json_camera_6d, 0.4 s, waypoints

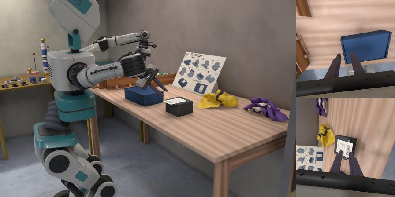R 82 -35 1472, 62 55 56, -58 80 -14, 23. L -58 -182 1876, -15 97 17, 57 23 -79, 34. Base. Camera 536, -2 -96 -29
{"right": {"position": [0.082, -0.035, 1.472], "rotation": [0.528, 0.234, -0.817, -0.578, 0.803, -0.144], "gripper": 0.023}, "left": {"position": [-0.058, -0.182, 1.876], "rotation": [0.806, 0.020, 0.592, 0.573, 0.227, -0.787], "gripper": 0.034}, "base": [0.000, 0.000, 0.000]}

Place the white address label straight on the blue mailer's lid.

{"right": {"position": [0.083, -0.035, 1.473], "rotation": [0.526, 0.232, -0.818, -0.580, 0.801, -0.146], "gripper": 0.023}, "left": {"position": [-0.059, -0.183, 1.878], "rotation": [0.805, 0.021, 0.592, 0.574, 0.223, -0.788], "gripper": 0.034}, "base": [0.001, 0.000, 0.003]}
